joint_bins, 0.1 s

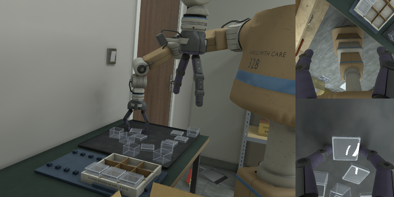R joints 75 65 -113 58 -55 13 -70, 321 -610 20, -1 0 -100, -93 37 0, 54, tips 0 -33 146, 0 37 147. L joints 123 -3 -101 91 -77 32 -86, 344 39 314, 0 0 -100, 0 -100 0, 126, tips 0 75 146, 0 -74 147. Torso joints 560. Base. Camera 600 659 422, -25 -95 -19, -97 24 8

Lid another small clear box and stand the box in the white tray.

128 128 128 128 128 128 128 77 128 127 128 128 129 128 128 128 128 128 128 128 128 255 128 128 128 128 128 128 128 128 128 128
